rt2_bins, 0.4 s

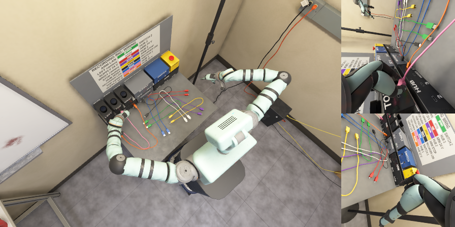R 431 -331 200, 15 -21 -97, 82 57 0, 61, tips 13 -11 103, 13 89 104, 5 37 63. L 599 284 138, 57 7 -82, -10 100 1, 5, tips 13 -28 104, 13 -53 105, 5 -38 53. Base. Camera 108 336 1304, 24 -25 -94, -61 -79 6

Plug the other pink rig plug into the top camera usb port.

0 128 128 128 128 128 128 63 128 128 128 128 128 128 128 128 128 140 129 129 128 128 128 255 128 128 128 128 128 128 128 128 128 128 128 128
